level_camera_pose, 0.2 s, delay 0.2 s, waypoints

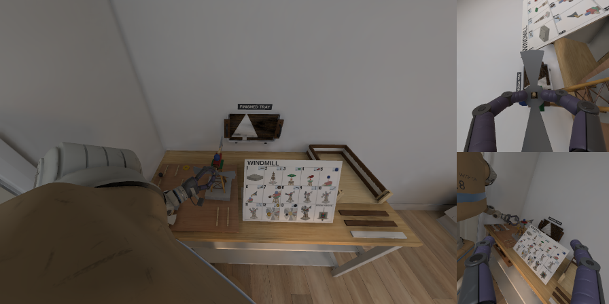R 447 268 -30, -63 7 77, 73 -30 62, 126, tips 0 -74 146, 0 74 147. L -57 491 430, 75 2 67, -2 100 -1, 19, tips 0 20 131, 0 -16 131. Base. Head 48 41. Camera 724, 0 66 76, 100 0 0
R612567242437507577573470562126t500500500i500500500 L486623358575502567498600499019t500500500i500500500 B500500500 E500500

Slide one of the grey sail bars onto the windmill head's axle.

L486623359574501567499600499005t500493496i500510495 E496500
